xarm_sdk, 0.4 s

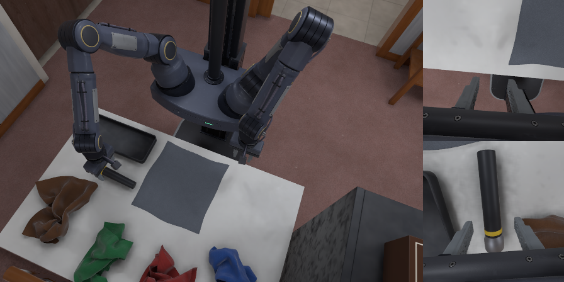R 515 -222 867, 0 0 -100, 100 -6 0, 65. L 290 238 922, 0 0 -100, 0 -100 0, 44. Base. Camera 798 261 1940, -45 -13 -88, -36 93 5
right.set_servo_cartesian([514.7, -222.4, 867.4, 179.9, 0.1, 86.5])
right.set_gripper_position(502)
left.set_servo_cartesian([290.4, 238.0, 922.0, 179.9, 0.1, 0.0])
left.set_gripper_position(341)
base.move(0.0, 0.0, 0.0)

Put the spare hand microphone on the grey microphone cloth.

right.set_servo_cartesian([514.4, -222.3, 856.0, 179.9, 0.1, 86.4])
right.set_gripper_position(479)
left.set_servo_cartesian([290.7, 237.8, 921.9, 179.9, 0.1, 0.0])
base.move(-0.1, 0.0, 0.0)
